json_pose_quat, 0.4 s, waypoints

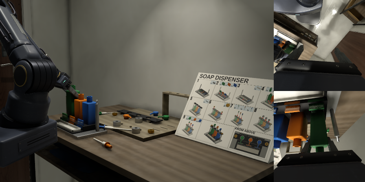R 499 -60 927, 62 -34 -71, 48 88 0, 49. L 311 232 1123, 0 0 -100, 0 100 0, 110. Base. Camera -790 -903 1192, 92 37 -16, 37 -93 0
{"right": {"position": [0.499, -0.060, 0.927], "rotation": [0.371, 0.230, 0.894, -0.097], "gripper": 0.049}, "left": {"position": [0.311, 0.232, 1.123], "rotation": [0.001, 0.000, -1.000, 0.000], "gripper": 0.110}, "base": [0.000, 0.000, 0.000]}

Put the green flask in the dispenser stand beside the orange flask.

{"right": {"position": [0.500, -0.061, 0.921], "rotation": [0.369, 0.227, 0.897, -0.093], "gripper": 0.045}, "left": {"rotation": [0.000, 0.000, -1.000, 0.000]}, "base": [0.000, 0.000, 0.001]}
